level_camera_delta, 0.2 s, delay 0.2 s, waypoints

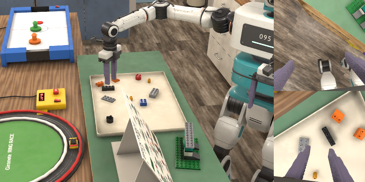R -105 957 1701, 1 100 -1, 50 0 87, 46. L 492 790 1196, 0 100 0, -80 0 60, 128. Base. Camera 1042, 1 51 86, 100 -2 0

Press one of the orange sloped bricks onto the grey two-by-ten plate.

R453512562501534501500 L500500500 B500500500
